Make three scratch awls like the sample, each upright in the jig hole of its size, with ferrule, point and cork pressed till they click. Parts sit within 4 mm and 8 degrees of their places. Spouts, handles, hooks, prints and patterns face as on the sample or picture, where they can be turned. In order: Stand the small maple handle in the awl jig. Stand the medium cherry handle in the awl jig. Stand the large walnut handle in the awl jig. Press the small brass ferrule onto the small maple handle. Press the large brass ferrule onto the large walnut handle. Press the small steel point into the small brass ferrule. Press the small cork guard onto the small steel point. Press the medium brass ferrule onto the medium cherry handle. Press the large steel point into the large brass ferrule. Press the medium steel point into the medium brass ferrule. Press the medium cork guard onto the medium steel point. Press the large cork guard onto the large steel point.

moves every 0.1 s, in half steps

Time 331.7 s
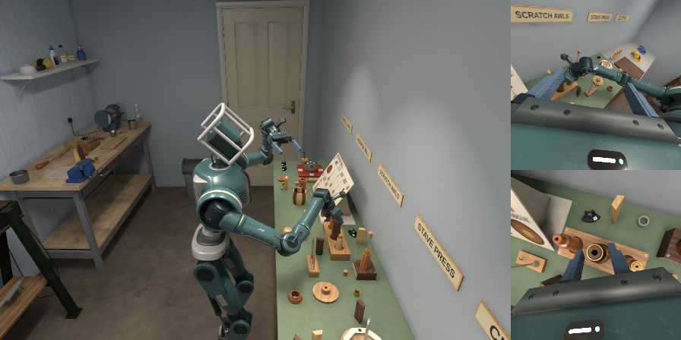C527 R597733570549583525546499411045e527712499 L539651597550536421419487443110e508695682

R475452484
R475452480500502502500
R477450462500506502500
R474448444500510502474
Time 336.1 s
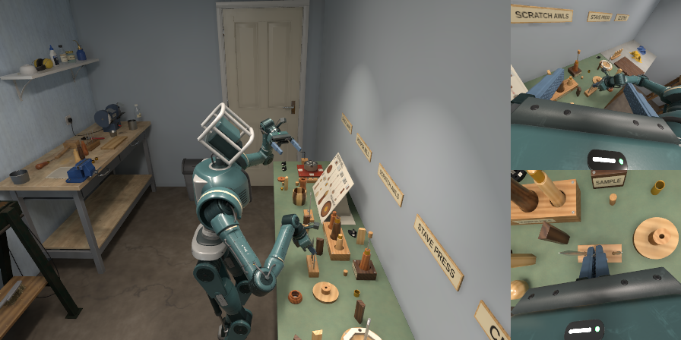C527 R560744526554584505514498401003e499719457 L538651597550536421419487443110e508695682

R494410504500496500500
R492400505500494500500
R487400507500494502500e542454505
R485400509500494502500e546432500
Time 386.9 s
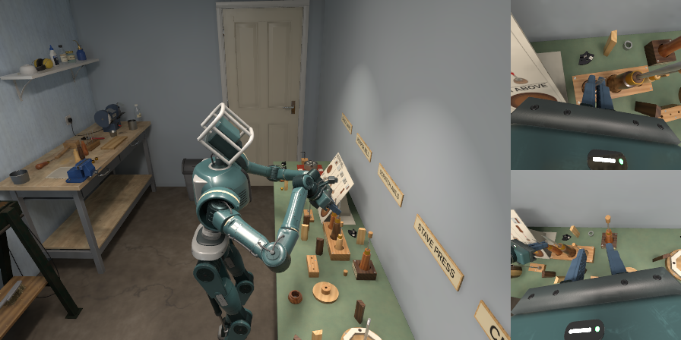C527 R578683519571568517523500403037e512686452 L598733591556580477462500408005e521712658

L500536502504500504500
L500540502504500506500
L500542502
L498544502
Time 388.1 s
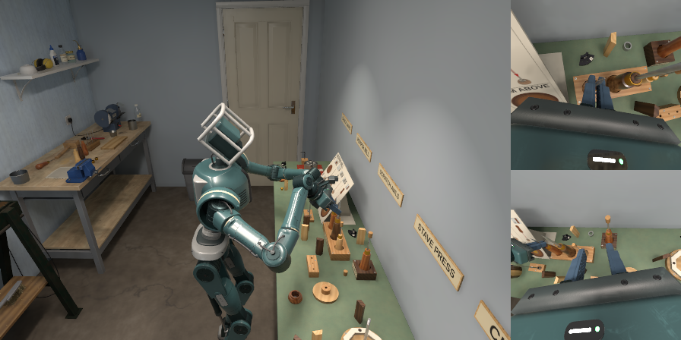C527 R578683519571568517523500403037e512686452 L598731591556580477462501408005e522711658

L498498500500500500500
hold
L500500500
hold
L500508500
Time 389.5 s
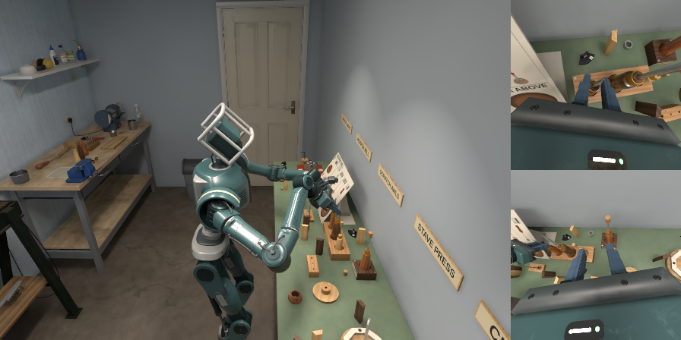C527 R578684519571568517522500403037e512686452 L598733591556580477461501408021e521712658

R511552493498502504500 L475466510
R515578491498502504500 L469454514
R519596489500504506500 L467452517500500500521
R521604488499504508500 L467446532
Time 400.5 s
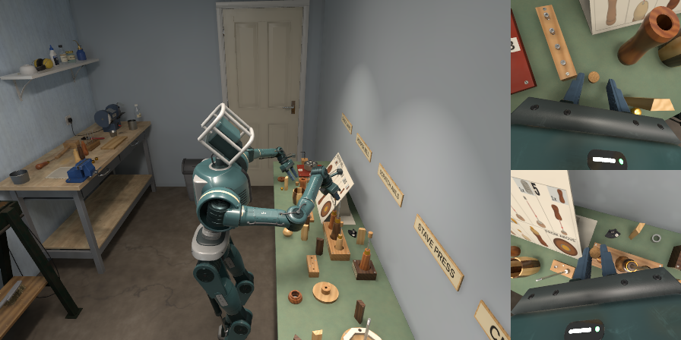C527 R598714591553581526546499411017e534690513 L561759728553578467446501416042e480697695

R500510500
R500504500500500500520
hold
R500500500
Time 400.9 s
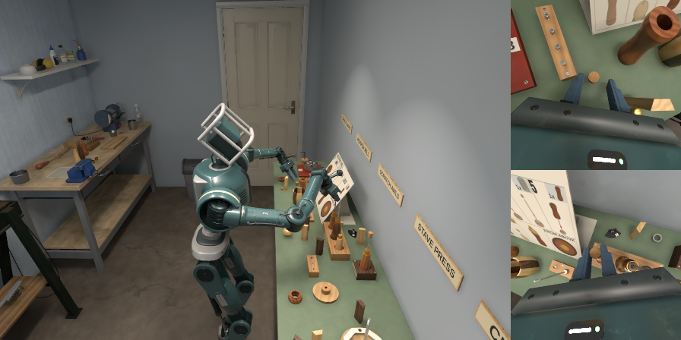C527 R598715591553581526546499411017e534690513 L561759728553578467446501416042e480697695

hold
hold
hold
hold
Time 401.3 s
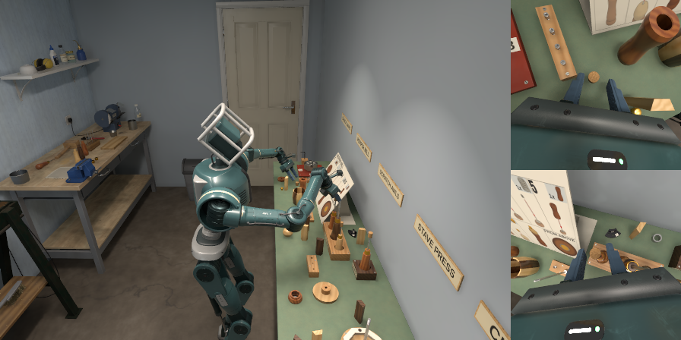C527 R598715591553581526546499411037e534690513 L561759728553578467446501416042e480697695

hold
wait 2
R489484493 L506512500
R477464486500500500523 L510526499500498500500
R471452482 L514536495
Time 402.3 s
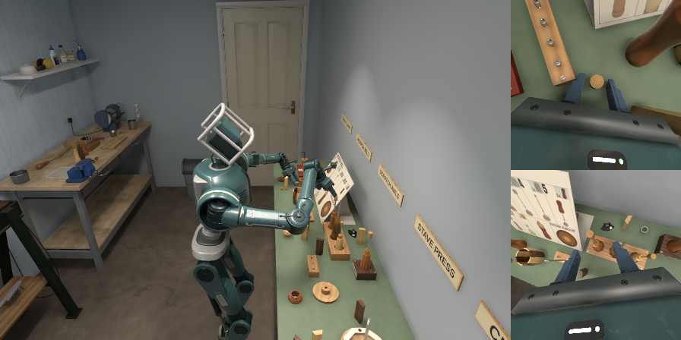C527 R587700580553580526544499410060e535686503 L564769726553578467447500415036e489703690

R475500414500506502500e488520425 L502504498500500500460
R481524404500506502500e480536420
R486538403500506502500e473536414
R490544401500506502500e467532413
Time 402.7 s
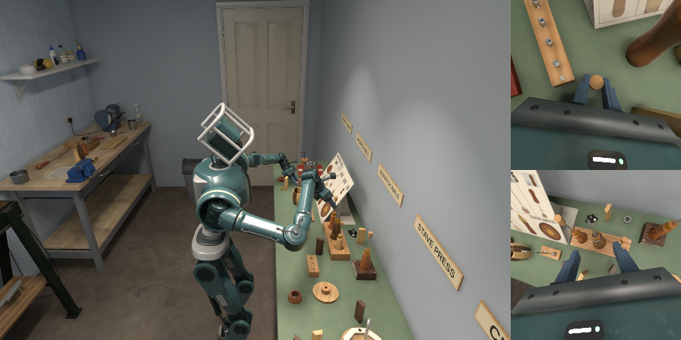C527 R583705560554581523540500408060e531692486 L565769726553578467446500416022e489703689

R490544403498506502500
R486540403498506502500
R481534408500506502500
R482524424500506502500
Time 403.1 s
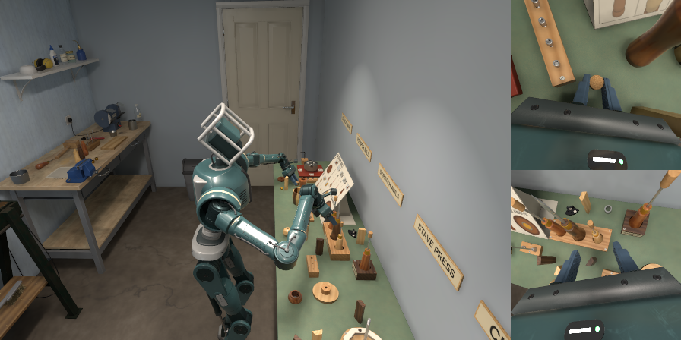C527 R579713539554582521536500407060e521697467 L565769726553578467447500415022e489703690

R484516447
R490506473
R497502492
hold
hold
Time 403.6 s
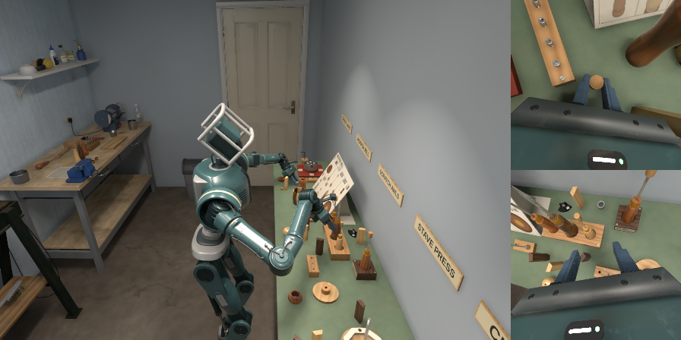C527 R577714534554582520535500406060e516698461 L565769726553578467447500415022e489703690

L500476500
L502448498
R500500500 L507420489
L516406475
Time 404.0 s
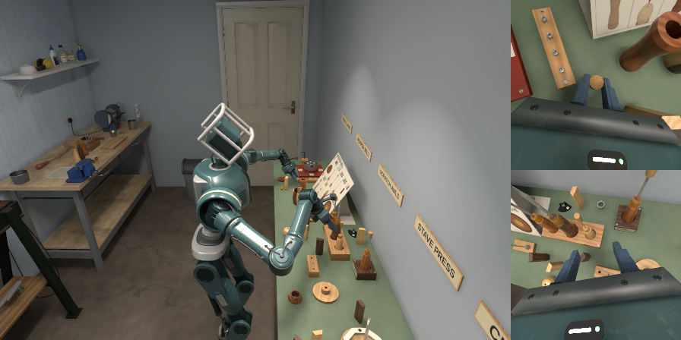C527 R577714534554582520535500406060e517698461 L565759725553578467447501415022e483698693

L527404460
L536410449
L539420437
L542428429
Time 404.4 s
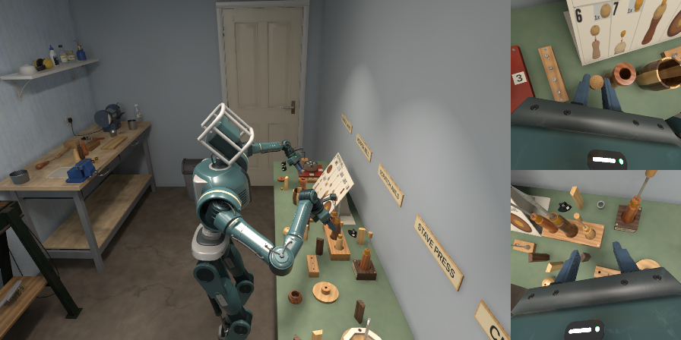C527 R577714534554582520535500406060e517698461 L573740715553578467447501415022e478689697

L544436423
L545442417
L543450413
L541454409
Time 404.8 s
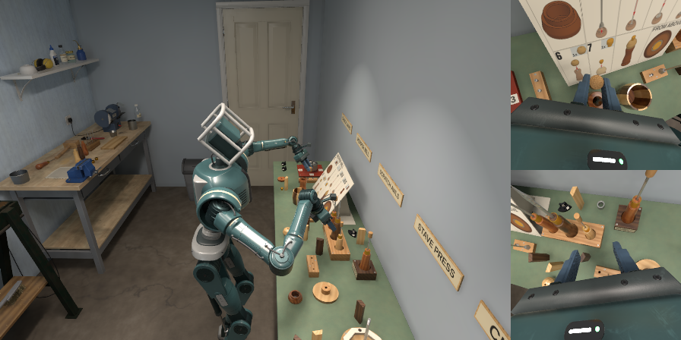C527 R577714534554582520535500406060e517698461 L582727697553578467447501415022e480688696

L539456407
L537460407
L536462404
L532466400
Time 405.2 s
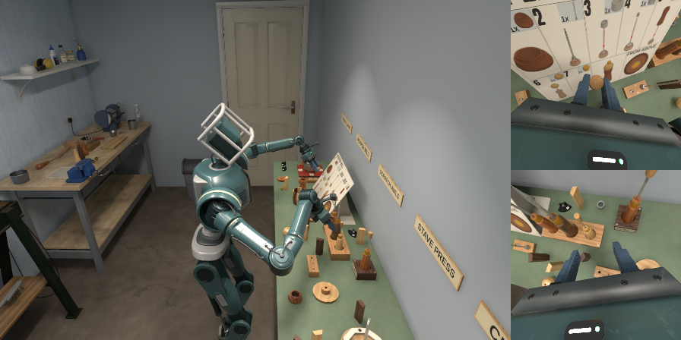C527 R577714534554582520535500406060e517698461 L591718676553578467447500415022e488691694

L530468400
L526470398
L524472398
L522474397
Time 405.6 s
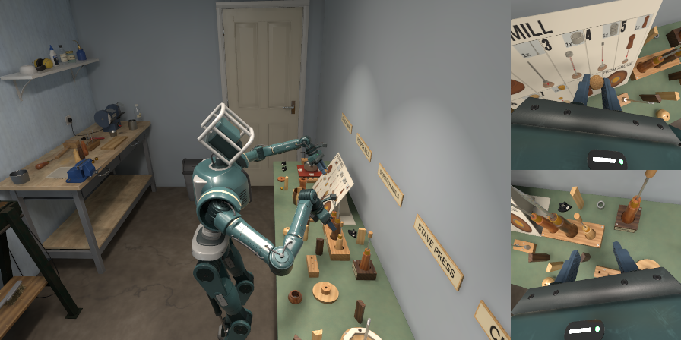C527 R577714534554582520535500406060e517698461 L597711654553578467447500415022e499694688

L518476397
L516476395
L512478393
L510480392
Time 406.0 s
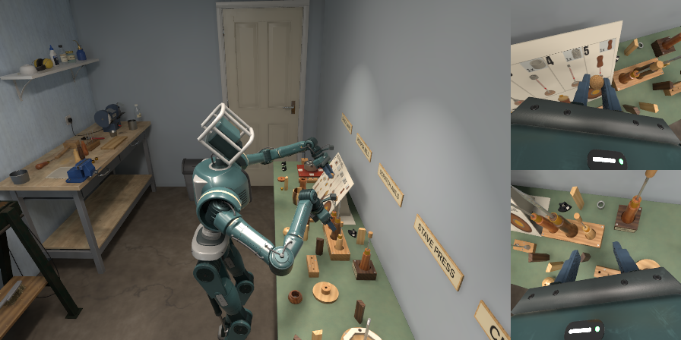C527 R577714534554582520535500406060e517698461 L601706631553578467447500415022e511695680

L506480392
L504480392
L500484392
L496486391
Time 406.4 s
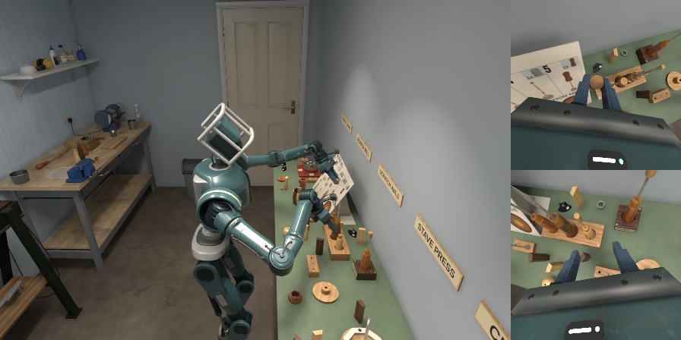C527 R577714534554582520535500406060e517698461 L602702607553578467447501415022e522694668

L492486391
L490488391
L488492395
L486496401
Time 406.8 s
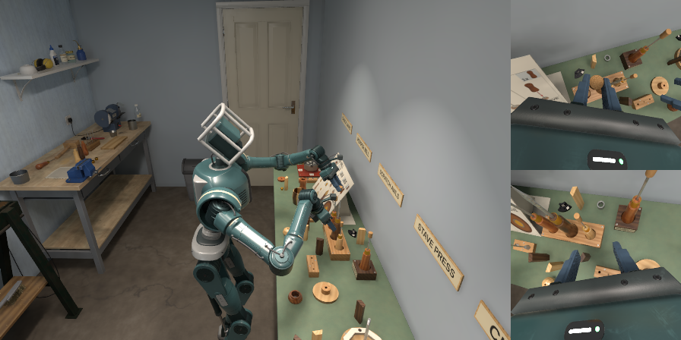C527 R577714534554582520535500406060e517698461 L600700583553578467447501415022e531693654

L484502421
L484510443
L492506471
hold
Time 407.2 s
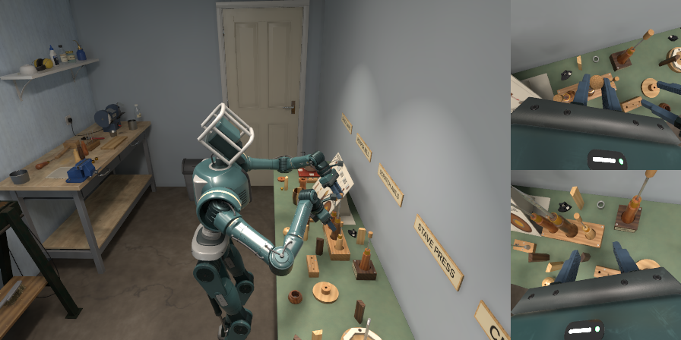C527 R577714534554582520535500406060e517698461 L597701570553578467447501415022e535692646

L500500500498500502500
hold
hold
L500506504
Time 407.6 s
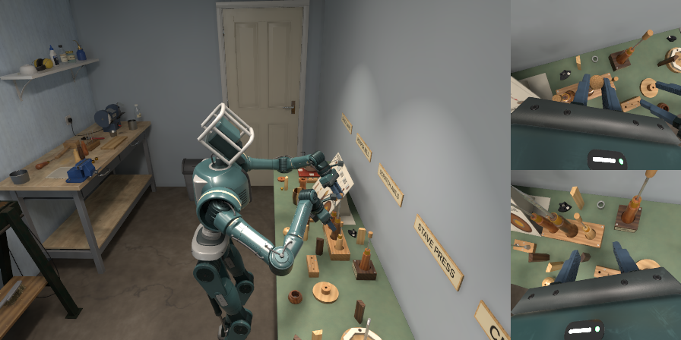C527 R577714534554582520535500406060e517698461 L597701570553578467447500415022e535692646

L500512504502500498500
L500516504
L500518502
L500520500
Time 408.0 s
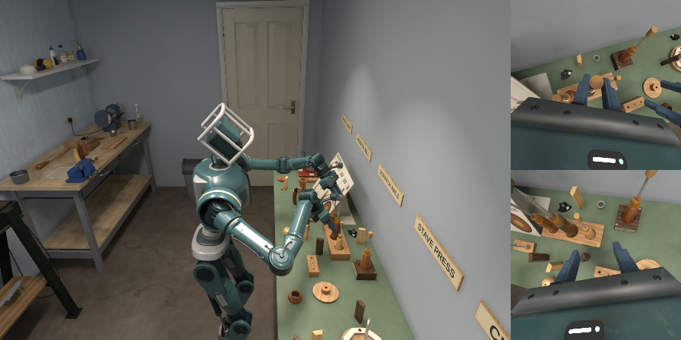C527 R577714534554582520535500406060e517698461 L597704571553578467447501415022e534694647

L500520500
L500512500
hold
hold
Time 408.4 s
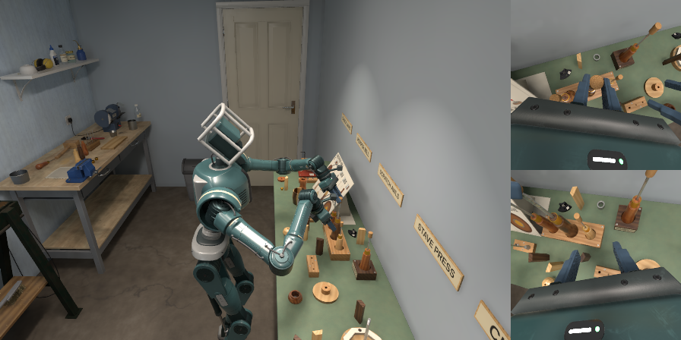C527 R577714534554582520535500406060e517698461 L597706571553578467447501415022e533696647

L500512500500500502500
L500524500502500504500
L500528502
L500534502504500506500
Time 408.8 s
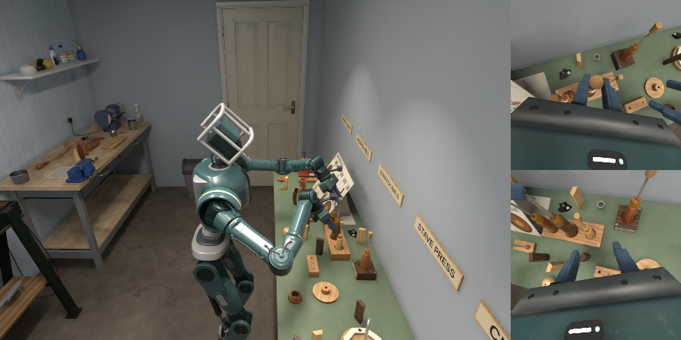C527 R577714534554582520535500406060e516698461 L597707571553578467447501415022e533696648

L500538502
L500542502505500508500
hold
L500540502
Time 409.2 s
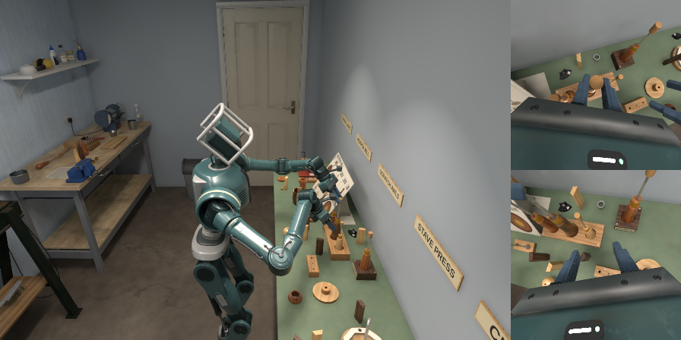C527 R577714534554582520535500406060e516698461 L597707571554577467447501415022e533696648

L502528502504500506500
L502514502502500504500
L502500500
L502488500500500502500
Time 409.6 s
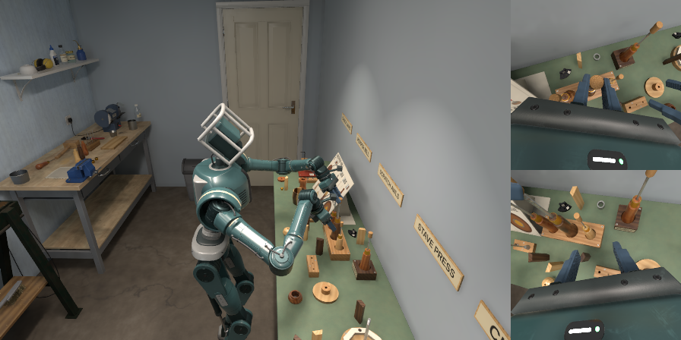C527 R577715534554582520535500406060e516698461 L597707571553578467447501415022e533696648

L500486498
hold
L500496500
hold
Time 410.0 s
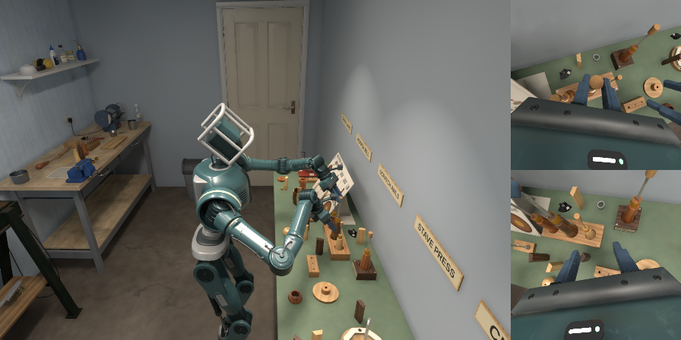C527 R577714534554582520535500406060e517698461 L597706571553578467447500415022e534695647

hold
L498504500
L498508500
L500508500
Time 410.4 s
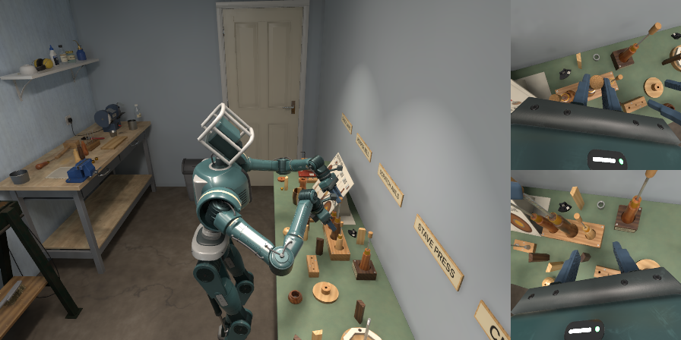C527 R577714534554582520535500406060e517698461 L597707571553578467447500415022e533696647

L500504500500500500519
L500500500
hold
hold
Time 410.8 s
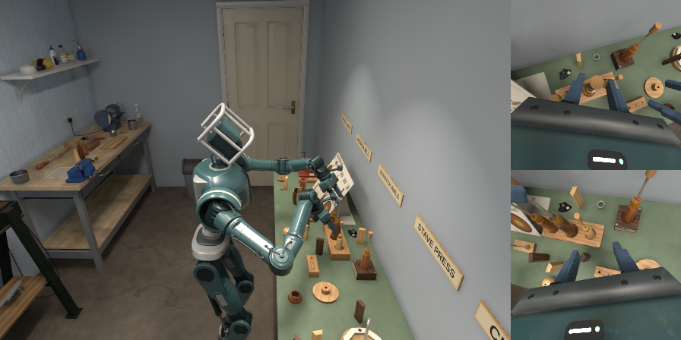C527 R577714534554582520535500406060e517698461 L597707571553578467447501415041e533696648

hold
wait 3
L487484509
L475464516500500500519e497494512
L466450523498498496500
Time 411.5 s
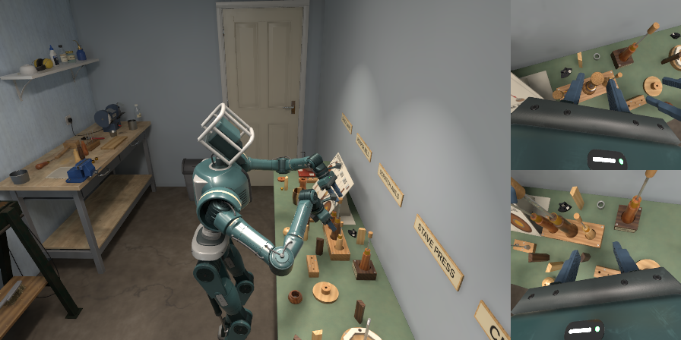C527 R577714534554582520535500406060e517698461 L595703572553578467447501415045e533695649

L462446527496494494500
L457436539495490492500
L452430544493486487500
L459438543491486487500
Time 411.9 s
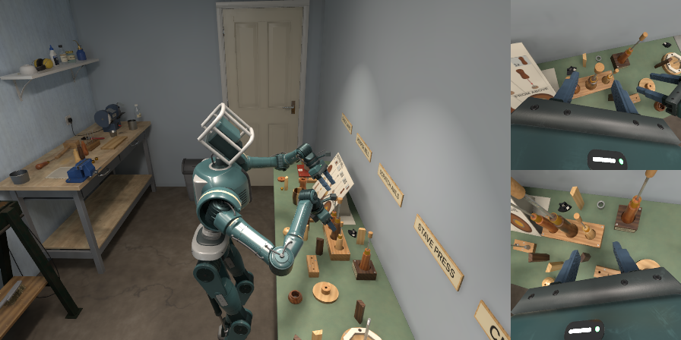C527 R577714534554582520535500406060e516698461 L585689580561572468453501412060e530692656

L467456532493488489500
L483478517
hold
hold
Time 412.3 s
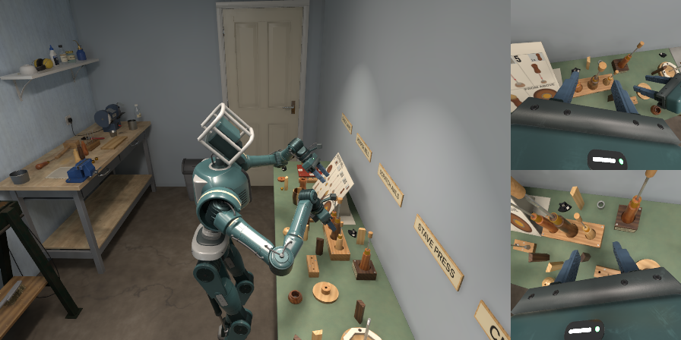C527 R577714534554582520535500406060e516698461 L581683585566568469458500409060e529690660

hold
hold
hold
hold
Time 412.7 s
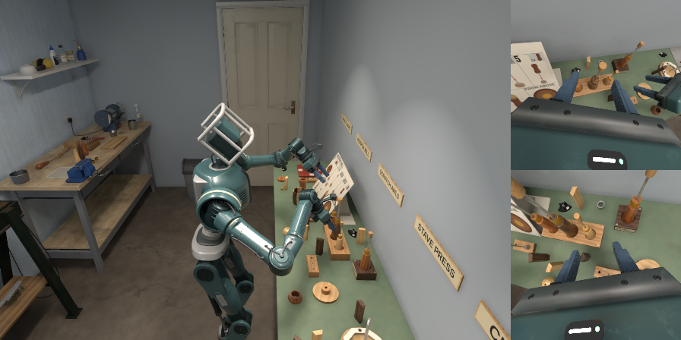C527 R577714534554582520535500406060e516698461 L581683585566569469458500409060e529690660

hold
hold
hold
hold
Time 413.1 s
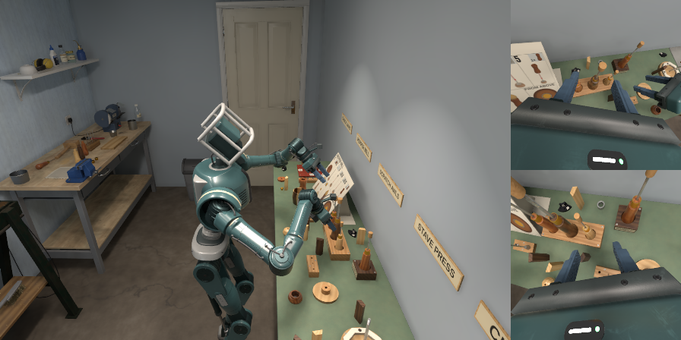C527 R577714534554582520535500406060e516698461 L581683585566569469458500409060e529690660

done
